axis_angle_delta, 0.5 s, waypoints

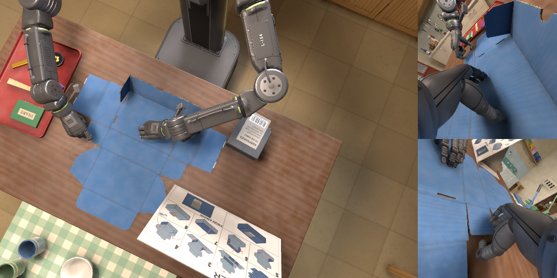R 633 -125 7, 5 9 -99, 60 79 10, 28, tips 12 11 91, 13 67 91, 5 37 62, -8 34 55, -18 32 50. L 530 105 13, 2 -2 -100, -30 95 -2, 81, tips 13 8 103, 18 -89 104, 4 -90 105, -11 -90 102, -24 -88 86. Base. Camera 607 341 1047, -12 -5 -99, -41 91 1

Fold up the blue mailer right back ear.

right position: 0.5 0.2 -1.1; rotation: -0.32 -0.56 -0.76 0.8; gripper: 2.9; index: 0.0 0.0 0.0; middle: 0.0 0.0 0.0; ring: 0.0 0.0 -0.1; little: 0.0 0.0 0.0
left position: -0.2 0.2 -1.3; rotation: 0.78 0.63 -0.03 1.2; gripper: 8.0; thumb: 0.2 -0.1 0.1; index: 0.0 0.0 0.0; middle: 0.0 0.6 0.2; little: 0.0 0.0 0.0
base: 0.0 0.0 0.1
